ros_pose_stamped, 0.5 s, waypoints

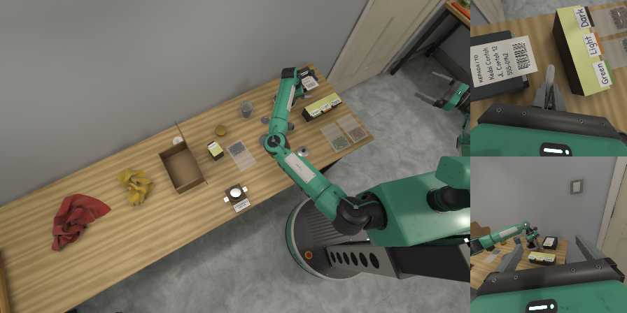R 488 -209 407, 81 56 -17, 58 -82 3, 110. L 749 130 71, -8 -50 -86, -99 15 0, 13. Base. Camera 59 663 1221, 34 -7 -94, -22 -98 0
right_pose: {position: {x: 0.4877, y: -0.2086, z: 0.4066}, orientation: {x: -0.725, y: -0.240, z: -0.620, w: 0.183}}
right_gripper: {position: 0.1100}
left_pose: {position: {x: 0.7486, y: 0.1304, z: 0.0712}, orientation: {x: 0.627, y: -0.733, z: 0.172, w: 0.202}}
left_gripper: {position: 0.0129}
base: {forward: 0.0000, left: 0.0000, turn_left: 0.000}

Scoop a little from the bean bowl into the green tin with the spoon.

right_pose: {position: {x: 0.4876, y: -0.2094, z: 0.4065}, orientation: {x: -0.724, y: -0.240, z: -0.620, w: 0.183}}
left_pose: {position: {x: 0.7420, y: 0.1304, z: 0.0917}, orientation: {x: 0.657, y: -0.744, z: 0.081, w: 0.094}}
left_gripper: {position: 0.0000}
base: {forward: 0.0000, left: 0.0001, turn_left: 0.000}
